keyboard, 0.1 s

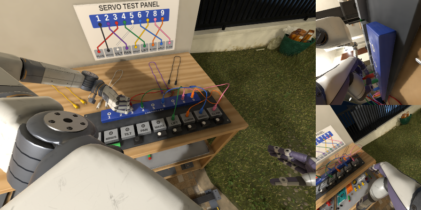R 351 421 120, -76 53 37, 51 15 85, 96, tips 15 -12 123, 21 106 124, 4 106 125, -13 107 122, -28 104 102. L -115 469 390, 88 42 21, -25 5 97, 2, tips 17 -34 106, 19 -57 108, 7 -45 62, -10 -43 56, -22 -42 50. Base. Head 40 50. Camera 527, 0 77 64, 100 0 0

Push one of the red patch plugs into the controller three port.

L> x1
